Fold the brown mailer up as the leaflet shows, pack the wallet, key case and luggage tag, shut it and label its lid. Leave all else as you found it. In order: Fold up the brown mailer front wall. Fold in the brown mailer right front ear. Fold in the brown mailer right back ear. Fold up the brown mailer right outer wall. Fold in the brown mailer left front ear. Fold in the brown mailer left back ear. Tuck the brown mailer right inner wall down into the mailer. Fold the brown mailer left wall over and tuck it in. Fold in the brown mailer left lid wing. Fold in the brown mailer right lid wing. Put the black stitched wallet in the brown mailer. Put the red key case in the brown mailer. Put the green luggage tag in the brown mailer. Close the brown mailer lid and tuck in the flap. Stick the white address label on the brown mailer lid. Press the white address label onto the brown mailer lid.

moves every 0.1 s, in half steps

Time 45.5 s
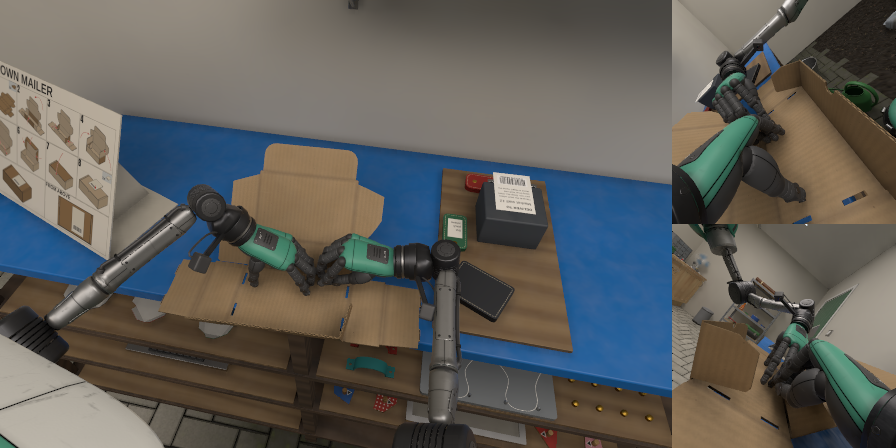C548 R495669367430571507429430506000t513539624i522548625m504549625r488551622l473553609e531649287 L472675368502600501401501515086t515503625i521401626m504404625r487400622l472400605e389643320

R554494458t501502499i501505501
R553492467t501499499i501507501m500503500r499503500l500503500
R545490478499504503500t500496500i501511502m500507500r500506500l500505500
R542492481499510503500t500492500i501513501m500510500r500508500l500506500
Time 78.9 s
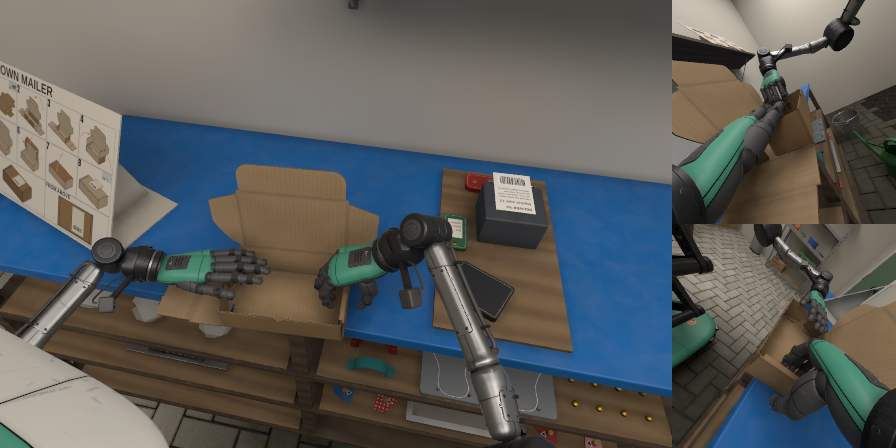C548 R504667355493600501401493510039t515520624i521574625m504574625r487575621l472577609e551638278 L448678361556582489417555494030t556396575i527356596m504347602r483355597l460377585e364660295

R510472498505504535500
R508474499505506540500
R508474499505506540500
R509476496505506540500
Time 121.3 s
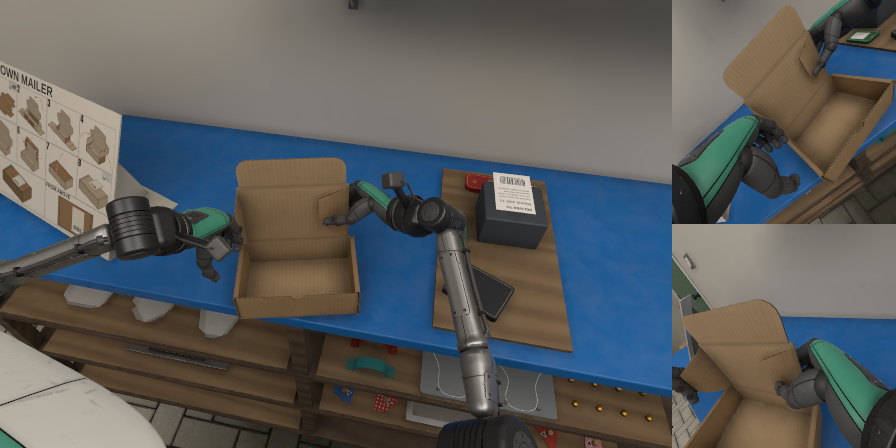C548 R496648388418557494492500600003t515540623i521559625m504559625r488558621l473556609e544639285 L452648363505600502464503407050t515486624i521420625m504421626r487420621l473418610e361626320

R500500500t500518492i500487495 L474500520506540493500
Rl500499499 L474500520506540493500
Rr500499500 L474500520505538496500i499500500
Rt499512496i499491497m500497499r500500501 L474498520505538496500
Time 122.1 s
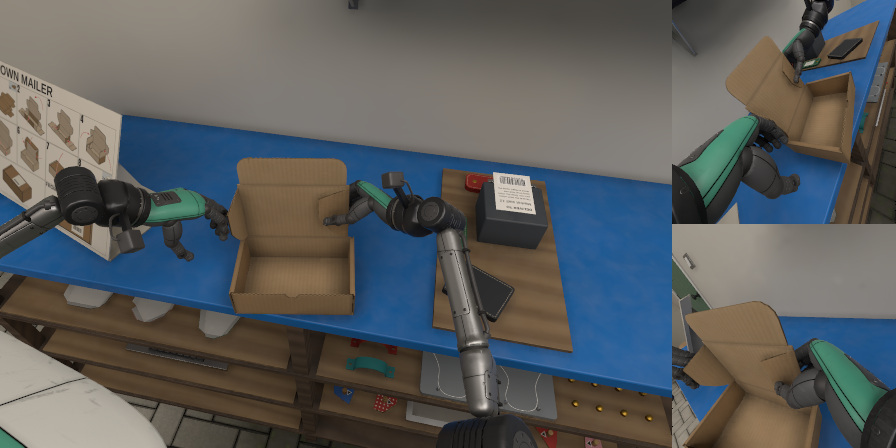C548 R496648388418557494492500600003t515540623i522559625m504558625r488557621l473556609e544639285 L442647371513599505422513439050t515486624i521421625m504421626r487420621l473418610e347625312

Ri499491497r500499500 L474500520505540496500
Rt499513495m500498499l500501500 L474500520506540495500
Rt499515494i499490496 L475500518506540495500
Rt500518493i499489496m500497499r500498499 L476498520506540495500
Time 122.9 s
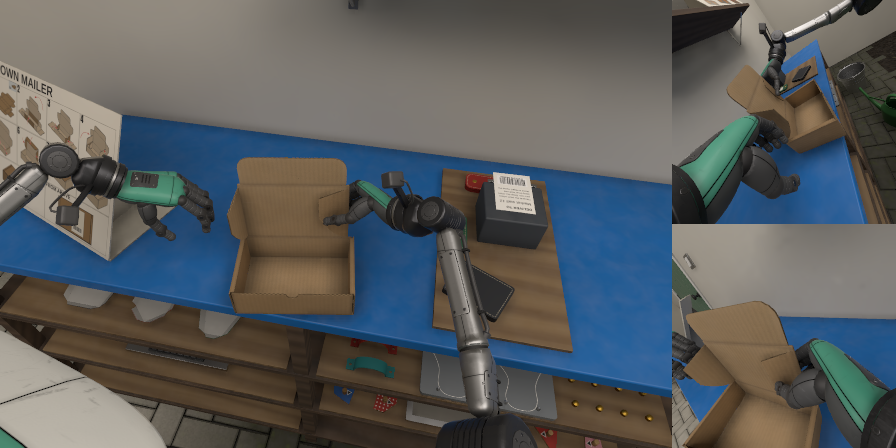C548 R496648388418557494492500600003t515540623i520559625m504558624r487556621l473557609e544639285 L433647378521598503404522483050t515486624i521421625m504421626r487420621l473418610e349625313

Rt500518493i500488496 L500500500
Rt500519492i500487496m500496499
Ri499487495r501498499
Rm500496498
L499498498
L498498496
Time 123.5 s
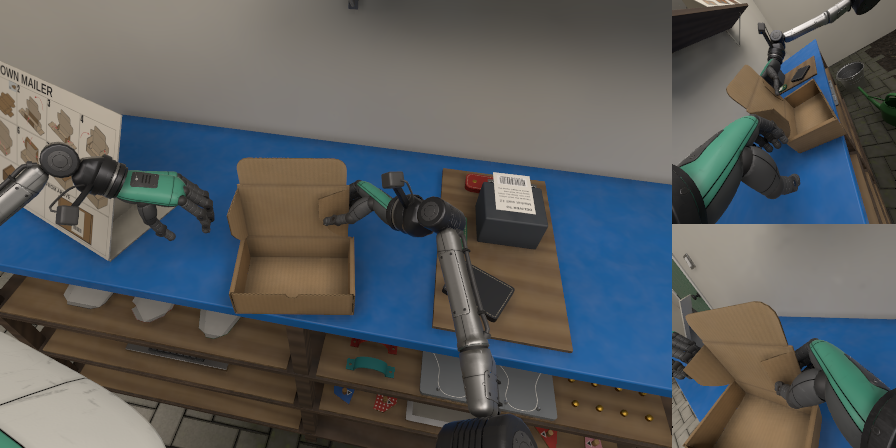C548 R496648388418557494492500600003t515540623i520559625m504558625r488556621l473558609e544639285 L433647378521598503404521483050t515486624i521421625m504421626r487420621l473418610e349625313

hold
hold
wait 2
R499502498 L501500497 B501500500
R498502496 L499500494 B502500500
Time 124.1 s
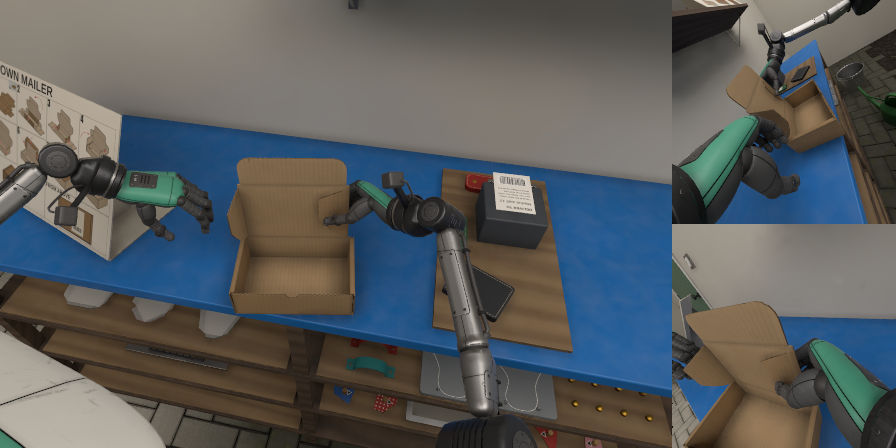C548 R496648388418557494492500600003t515540623i520559625m504558625r488556621l473558609e544639285 L433647378521598503404521483050t515486624i521421625m504421626r487420621l473418610e349625313

R499502492t499519491r500499500 L499500492 B504500500
R498502490 L498500490 B505500500
R497502488 L499498487 B506500500
R498502486 L498500486 B507500500
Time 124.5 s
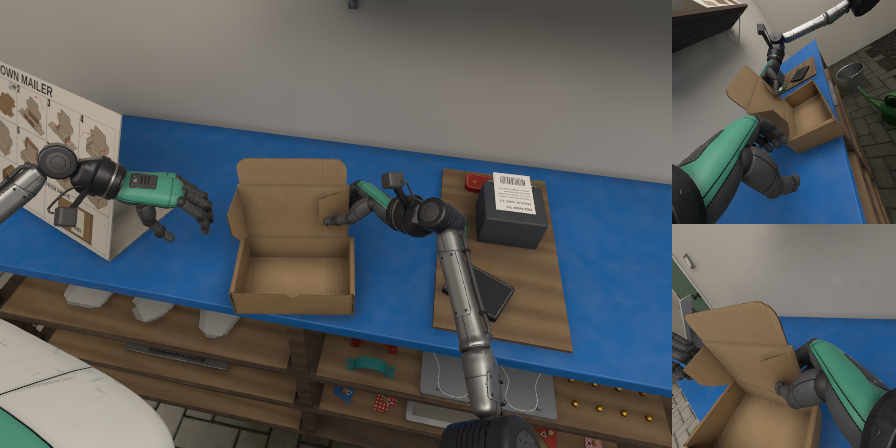C548 R496648388418557494492500600003t515540623i520559625m504558625r488557622l473558609e546640285 L433647377521598503404521483050t515486624i521421625m504421626r487420621l473418610e347625313

R496502482 L497500484 B509501500
R497502479 L495500480 B510501499
R495502478 L495500480 B511500499
R494502476 L494500476 B512500500
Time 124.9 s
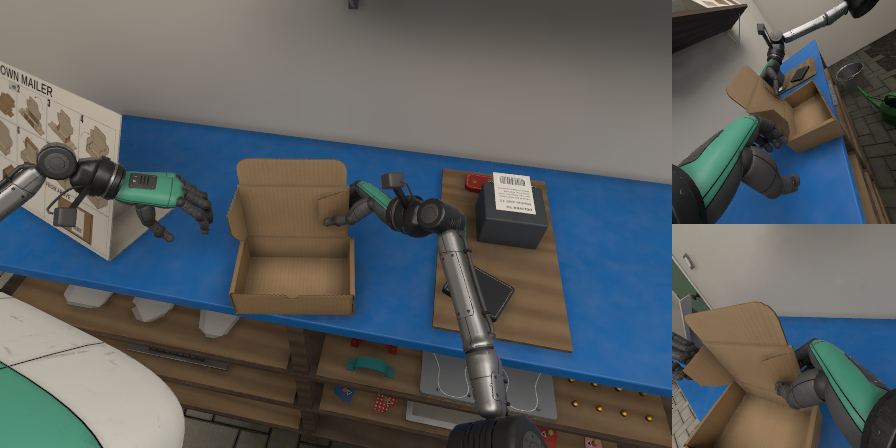C548 R496648388418557494492500600003t515540623i520559625m504558625r488557622l473558609e548641285 L433647377521598504404521484050t515486624i521421625m504421626r487420621l473418610e345625315

R497502473 L498498472 B513500500
R496502471 L496500471 B514501500
R493502470 L493502470 B515501499
R494502468 L495500469 B516501500
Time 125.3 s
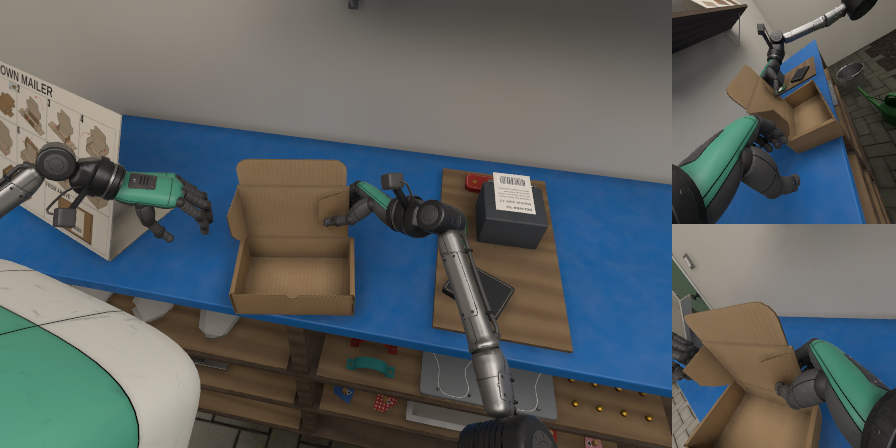C548 R496648387418558494492500600003t515540623i520559625m504558625r488557622l473558609e552642286 L433647377521598504404521484050t515486624i521421625m504421626r487420621l473418610e342624317

R493502466500498500500 L494502468 B517500500
R494502463e520500471 L496500467 B517500500
R492502464e520498471 L495500465 B517500499
R492502464 L494500463 B518501499
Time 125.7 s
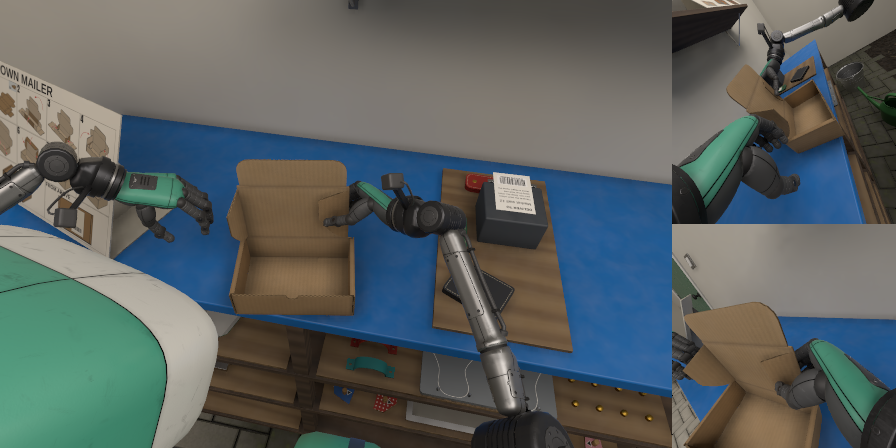C548 R496648387418558494492499600003t515540623i520559625m504558625r488557622l473558609e557643287 L433647377521598503404521484050t515486624i521421625m504421626r487420621l473418610e339623320

R493502461 L492500462 B518501500
R493502461 L492500464 B519501500
R492502462 L492500464 B518500499
R492502462 L494498463 B519500499
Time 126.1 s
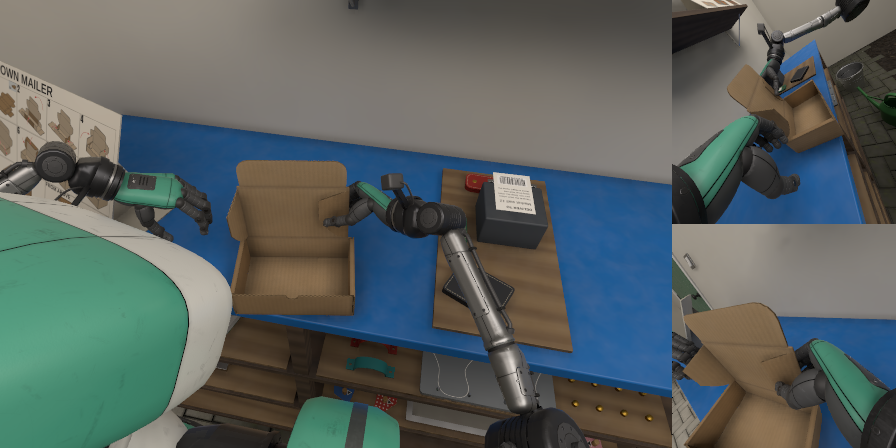C548 R496648387419558494492499600003t515540623i520559625m504558624r488557622l473558609e561643287 L433647377521598504404521484050t515486624i521421625m504421626r487420621l473418610e336620322

R493502461 L494500463 B518501500
R495502460 L494500463500498500500 B518501500
R494504463 L492502464 B518501499
R492502464 L492500464 B518500499
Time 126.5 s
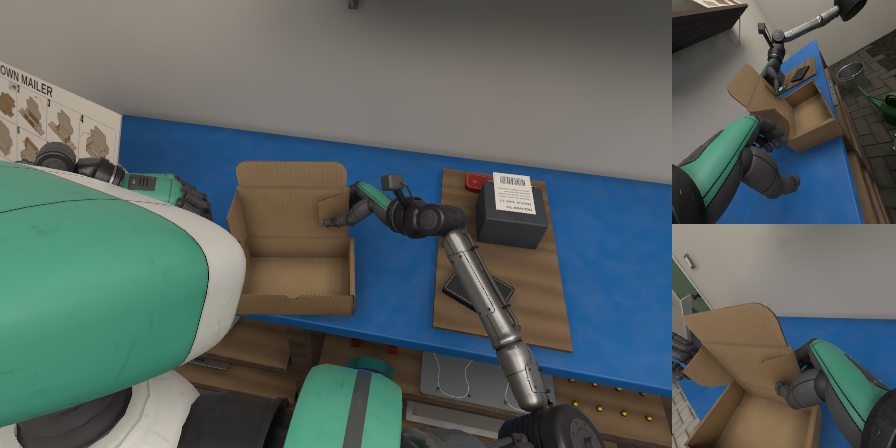C548 R496648387418558494492499600003t515540623i520559625m504558625r488557622l473558609e565642288 L433647376521598504404521483050t515486624i521421625m504421626r487420621l473418610e333616324

R493504466 L496500467 B517500500
R493504466 L494500468 B516500500
R495502465 L494500468 B516501500
R494502468 L495500469 B515501499
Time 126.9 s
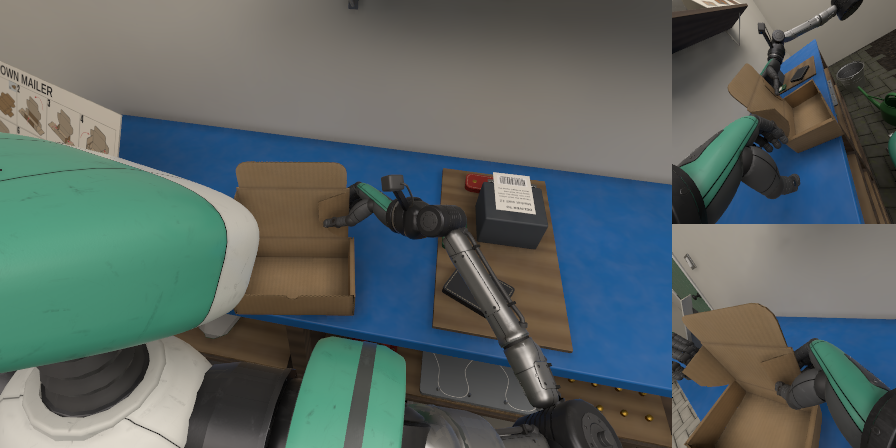C548 R496648387418557494492499600003t515540623i520559625m504558625r488557622l473558609e569640289 L433647376521598504404521484050t515486624i521421625m504421626r487420621l473418610e331611325

R494504472 L496500473 B514501499
R494504472 L495498476 B513500500
R496502473 L495498476 B512500500
R495502476 L496500478 B511500500
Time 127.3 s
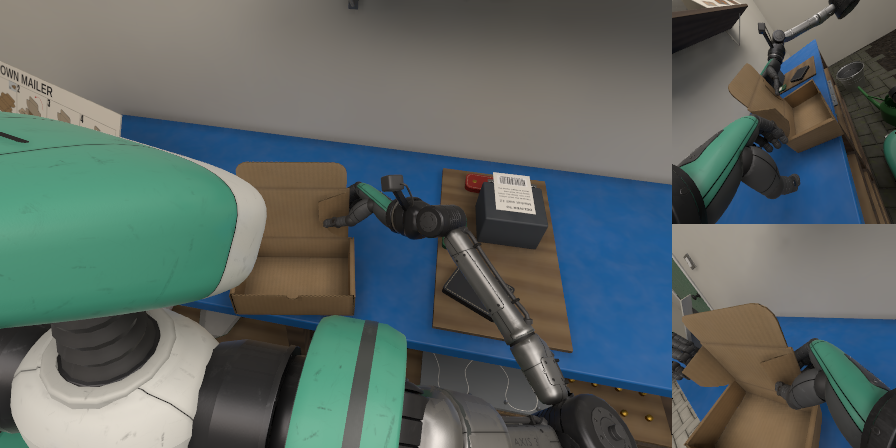C548 R496648387418558494492499600003t515540623i520559625m504558625r488557622l473558609e571638289 L433647376521598504404521484050t515486624i521421625m504421626r487420621l473418610e330606326

R494504478 L497500479 B510501500
R496504482 L496500482 B509501500
R497504484 L498500486 B508500500
R495502485 L497500488 B506500500
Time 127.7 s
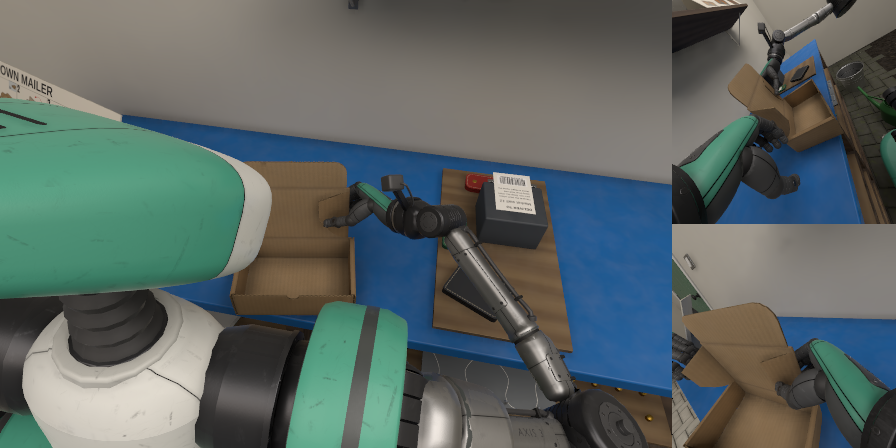C548 R496648387418558494492499600003t515540623i520559625m504558624r488557622l473558609e573636290 L432647376521598503404521484050t515486624i521421625m504421626r487420621l473418610e329602327

R497502488 L499500489 B505500500
R498504492 L498500492 B504500500
R497504495
hold
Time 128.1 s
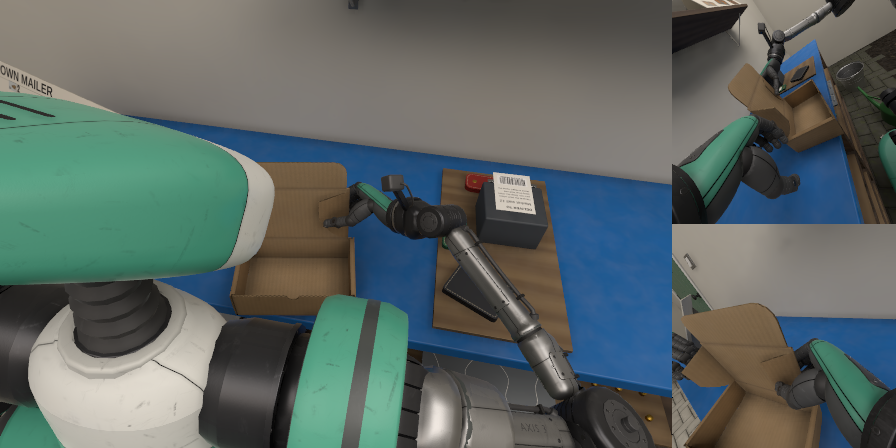C548 R496648387418558494492499600003t515540623i520558625m504558624r488557622l473558609e574635290 L433647376521598503404521484050t515486624i521421625m504421626r487420621l473418610e329600327

hold
hold
R500496500500500500500
R502494504500498500500
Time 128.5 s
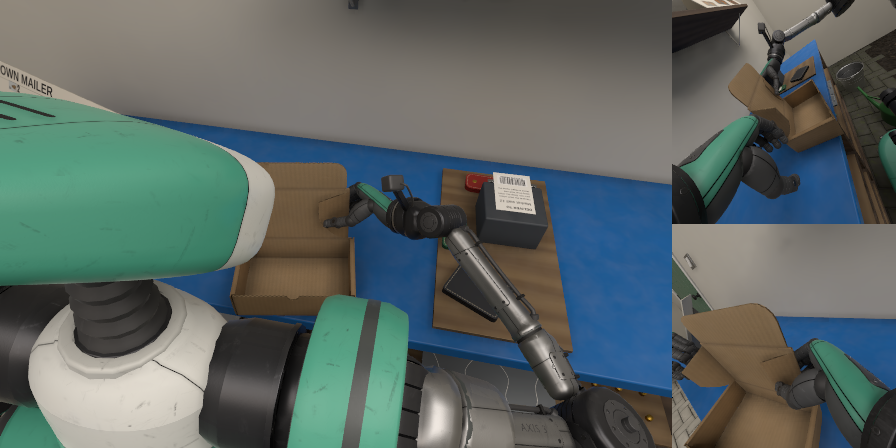C548 R496648386418558494492499600003t514540623i520558625m504558625r488557622l473558609e574635290 L433647376521598503404521484050t515486624i521421625m504421626r487420621l473418610e329600327

R510494517500490500500
R519496531500482500500t499513495i501491497m500498500r500499500l500501500 L505500502
R533496538500482500500 L530500522500498500500
R545498541t499516494i500490497m500497499 L557502542500494500500
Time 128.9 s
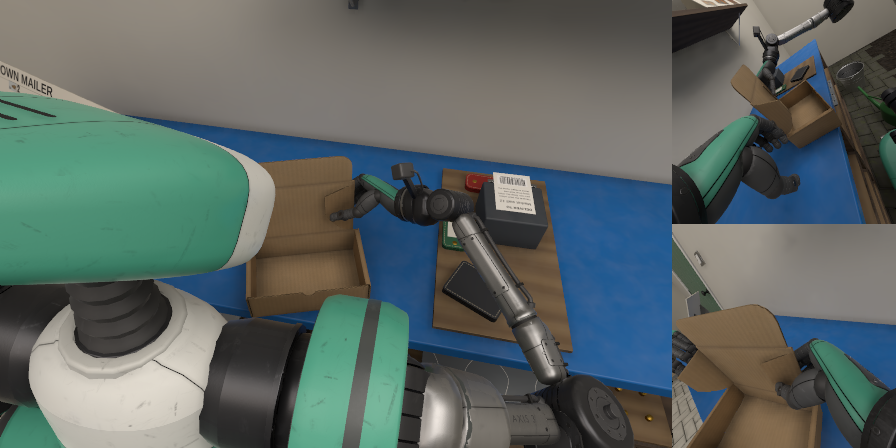C548 R499647391419558486483499599004t514540623i522558625m504559625r487558623l473559609e571639296 L435647377520598504404521484050t515486624i521421625m504421626r487420621l473418610e330604330

R551500545500494500500t500518492i499490496m500496498r500497499 L574500556500492500500
R553500548500494500500t500520491i499489496 L577500557500492500500
R553498553500494500500t500517493i499490497m500497499l499501500 L577500557501492502500
R555498556500494500500t500515494i499491497 L576502555501492502500
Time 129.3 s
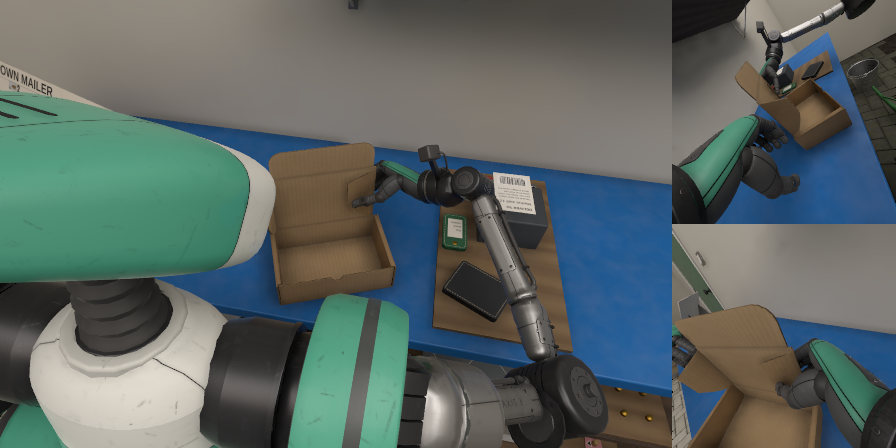C548 R510647401420558483479499598003t514540623i521558625m504559625r487558623l473559609e569641305 L449647389520598504405521478050t515486624i521421625m504421626r487420621l473418610e343624348

R555498563500494500500t500517493i499490496 L576500555501492502500
R553500562500492500500t501519491i499488495m501496498 L573500552502492499500
R537498547t501520491 L547500535
R521500526500496500500t501515494i500491497m500497499 L519502513502498499500
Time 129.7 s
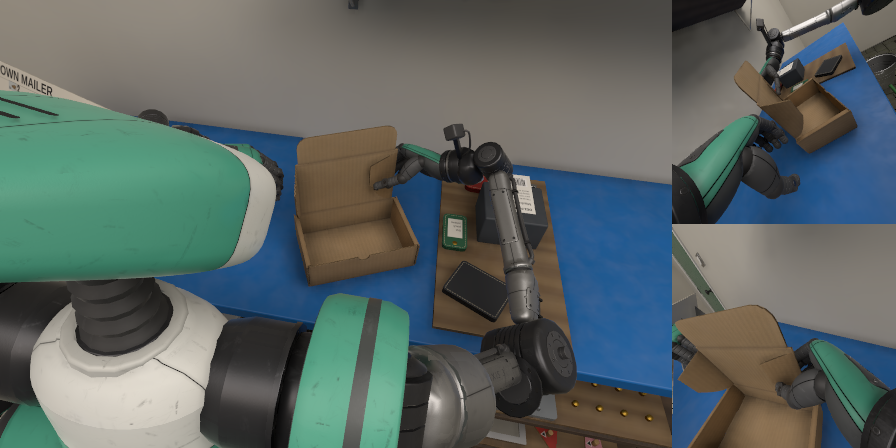C548 R520647412421557479474499596003t514540623i521558625m504559625r487558622l472560609e564640317 L463647399520598505406521474050t515486624i521421625m504421626r487420621l473418610e357631360

R507498510t500505498i500497499m500499500r500499500 L500500500
Rt500499500i500501500m499501500r500501500
Rt500499500i500501500m500502500r500502500l500502500
Rt500499500i500502500m500502500r500502500l500503500
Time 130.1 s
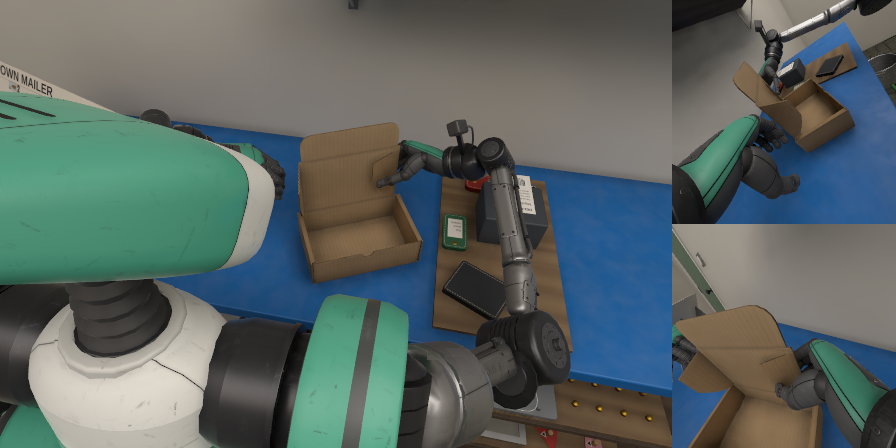C548 R521647413421557478473499596007t514538623i521560625m504560625r487559623l472560609e563639319 L463647399520598506406521474050t515486624i521421625m504421626r487420621l473418610e357631360

Rt500498500i500502500m500503500r500503500l500503500
Rt500497500i500503500m500503500r500503500l500503500
hold
Ri500502499
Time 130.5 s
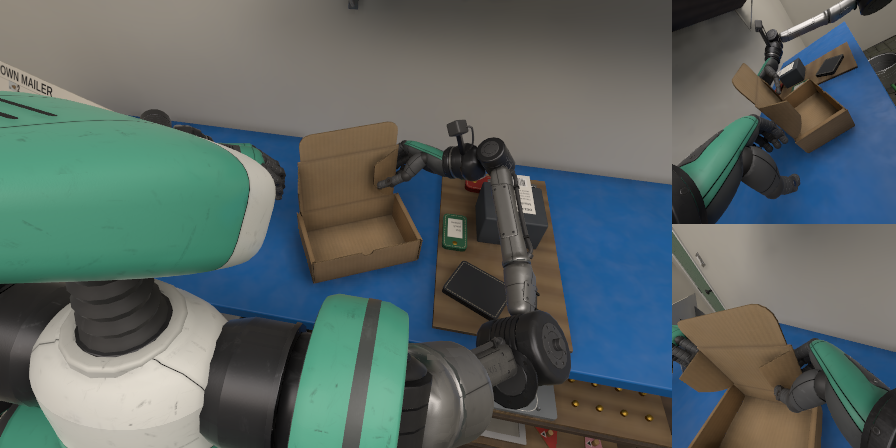C548 R521647413421557478473499596015t513534624i521564626m504564625r487563623l472564609e563639319 L463647399520598506406521474050t515486624i521421625m504421626r487420621l473418610e357631360

hold
R504500500t501497500i500502500m500502500r500503499l500502500
R524504504t501494500m500503500r500504499l500503500
R548506509t502493500i500502500l500504500
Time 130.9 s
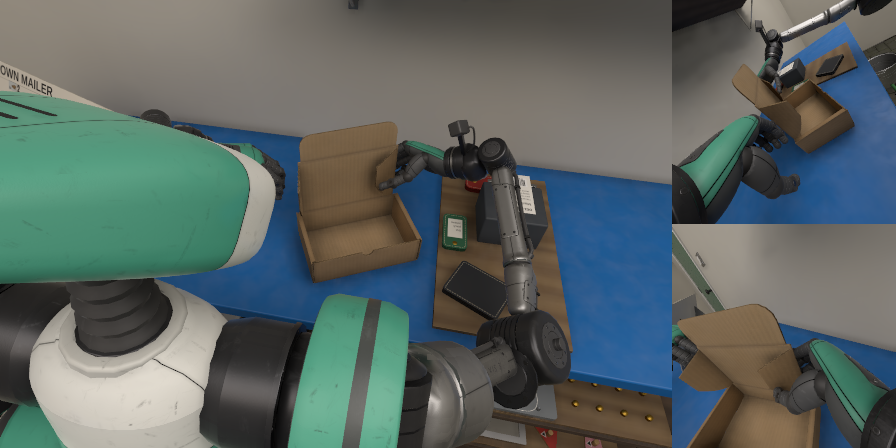C548 R522647414421557478473499596021t514530624i521566625m504566626r487566622l472566609e563639320 L463648399520598506406521474050t515486624i521421625m504421626r487420621l473418610e357631360

R564506510t502492500i500503500m500504500r500504500l500505501
R573502510i500503500
R587500513i500505500m500504499r501504500l500504500
R599498514t500498501m500503500r501503500l500504500
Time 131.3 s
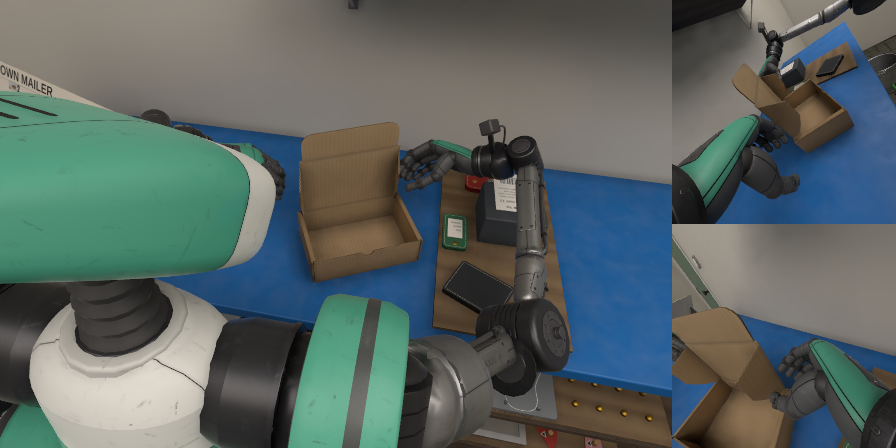C548 R537648416421557478473499596032t516523624i521570625m504570625r487570622l473572609e563635324 L463648399520598506406521474050t515486624i521421625m504421626r487420621l473418610e357631360

R587498513t499493501i500508500m500508500r500508500l500509500
R565498507t500488500i500512500m500512500r500512500l500511500
R552498498t500484500i500516500m500516500r500514500l500513500
R549496486t500483500i500517500m500517500r500517500l500513498
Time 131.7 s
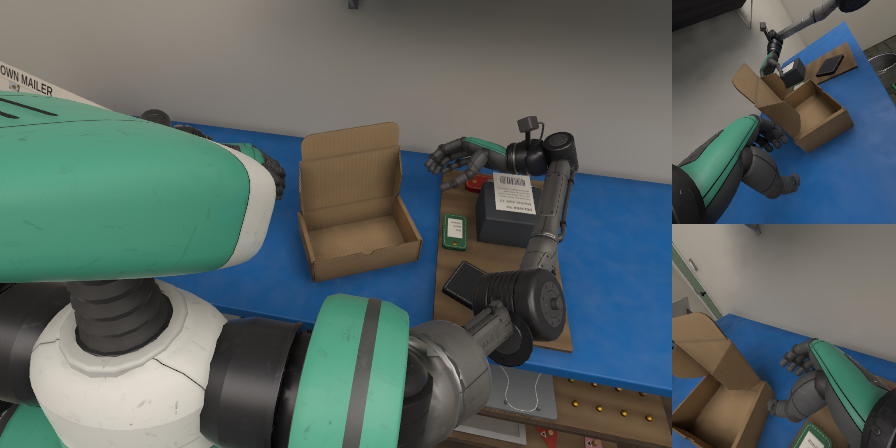C548 R551648418421557478473499596052t515514624i521581625m504581625r488581622l472583610e562628331 L463648399520598506406521474050t515486624i521421625m504421626r487420621l473418610e357631360

R539498471502498495500t500482500i500517500m500517500r500518499l500512496
R530500460507496490500t500483499i500513500m500517500r500518499l501510495
R519502450513492481500t500488498e537514441
R511500447517486475500i500505499r500506500
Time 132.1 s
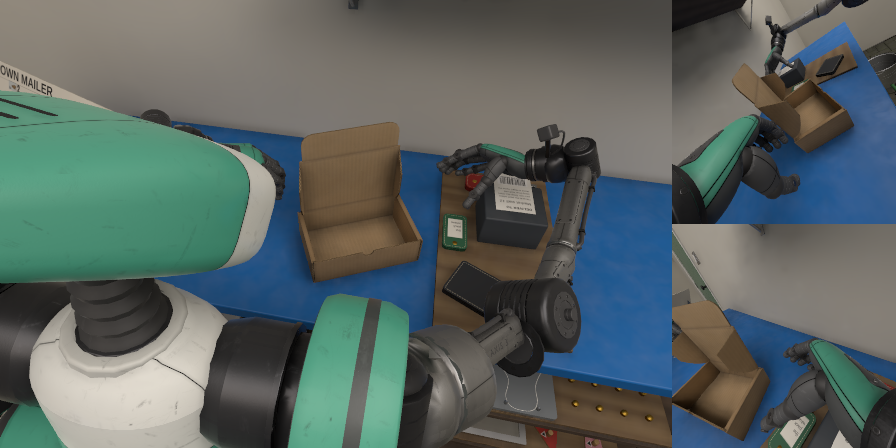C548 R559648411425563479470497595096t515489624i521603625m504604626r488605621l474596606e566628325 L463648399520598506406521474050t515486624i521421625m504421626r487420621l473418610e357631360

R504500446519484469500l499506497
R502500446520484471500l498506497
R503500444520484471500l498506497
R503500444520484471500l498506497
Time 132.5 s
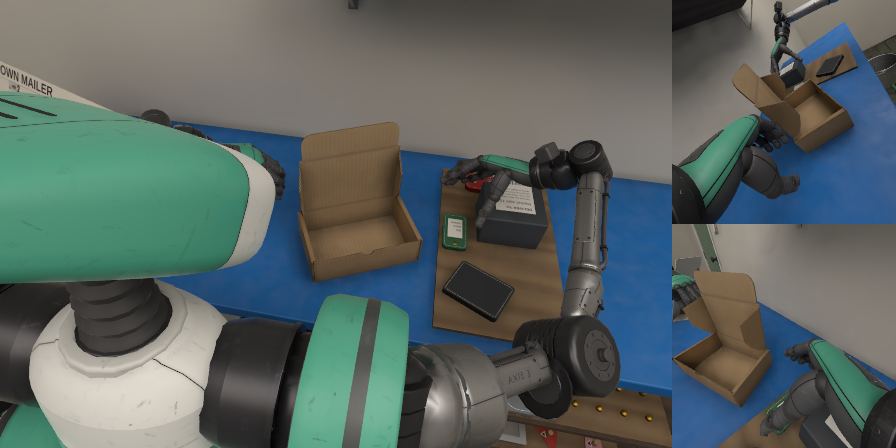C548 R560649401440578481460492591096t515487623i521605625m504606625r488607622l473600605e572629311 L463648399520598506406521474050t515486624i521421625m504421626r487420621l473418610e357631360

R503502444519484469500
R503502444519484469500
R503502444520484471500
R503504444520484471500
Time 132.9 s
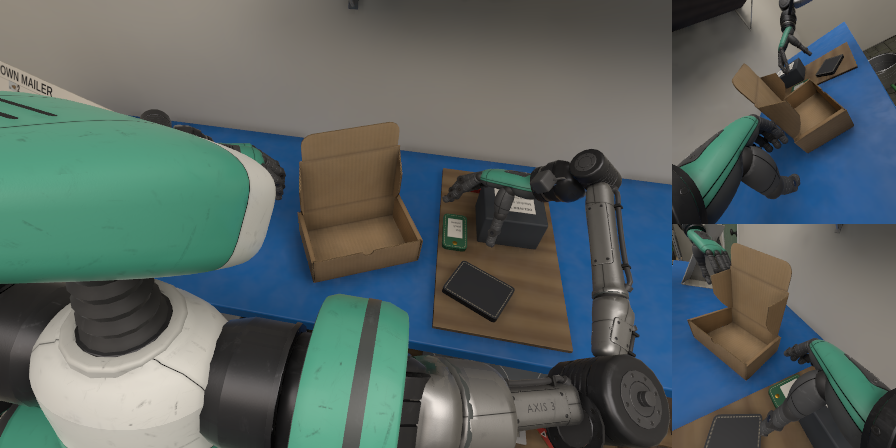C548 R561650389463592488447490584096t515487623i521605625m504606625r488607622l472605602e577626296 L463648399520598506406521474050t515486624i521421625m504421626r487420621l473418610e357631360

R505506445520484471500e521438417
R504506447520484471500e523390421
R498508457516482473500e517338437
R501512460515486475500e500326458 Le496494502
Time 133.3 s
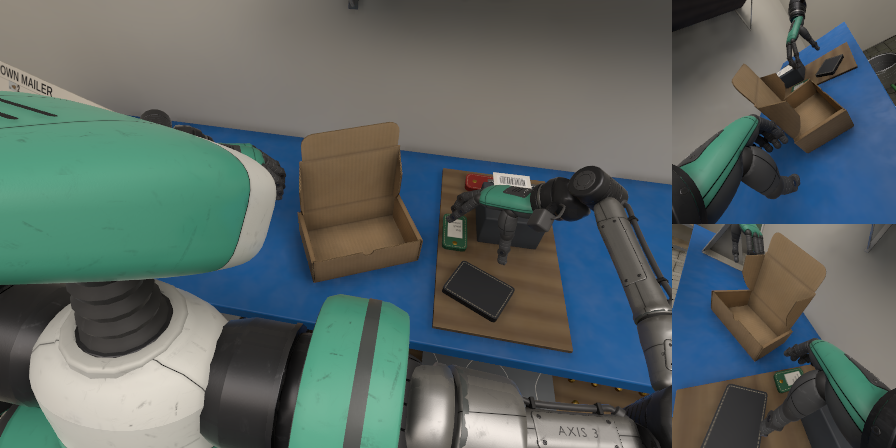C548 R563651380481598497437490577096t515487623i521605625m504606625r488607622l472605602e582605281 L463648399520598506406521474050t515486624i521421625m504421626r487420621l473418610e357631360

R512516459516490477500e484356465
R520518453517490475500
R517524450516486473500
R516520458517488475500
